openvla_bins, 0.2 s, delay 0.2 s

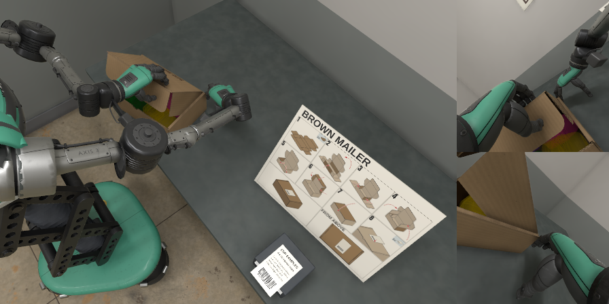R -44 -150 1134, -11 31 94, -43 -87 23, 96, tips 15 -12 123, 21 95 126, 4 106 125, -13 107 121, -28 105 102. L -206 -184 982, 32 8 94, -60 79 14, 42, tips 16 -19 124, 21 -75 125, 4 -75 125, -12 -76 122, -27 -78 109. Base. Camera 1794, 2 -49 -87

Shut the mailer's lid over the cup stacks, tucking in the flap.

129 129 127 128 129 130 255 128 128 128 128 128 128 128 128 128 128 128 128 128 128 128 128 128 128 128 128 129 114 128 128 128 128 128 128 128 128 128 128 128 128 128 128 128 128 128 128
